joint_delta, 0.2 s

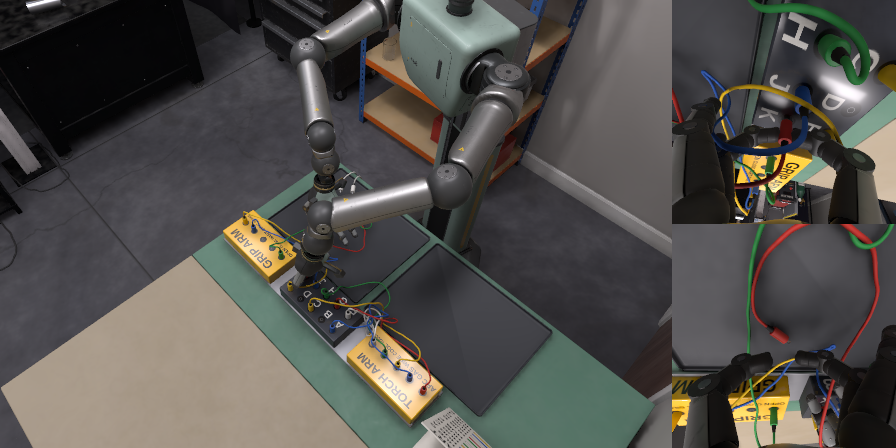R joints 84 -4 -97 72 -71 -10 49, 548 136 55, 16 15 -98, -44 90 6, 23, tips 0 -21 129, 23 102 129, 0 19 131, -23 103 129. L joints 89 37 -103 65 -65 15 -28, 665 262 67, 9 -25 -97, 86 51 -5, 8, tips 0 15 128, 23 -77 145, 0 -10 131, -23 -78 145. Torso joints 807. Base. Camera 914 938 1271, -27 -52 -81, -88 47 -1

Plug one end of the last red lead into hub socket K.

R500498499495501502497501t500500500i500499501m500500500r500500500 L488494496488508502494492t500481488i500500500m500529477r500500500 B500500500
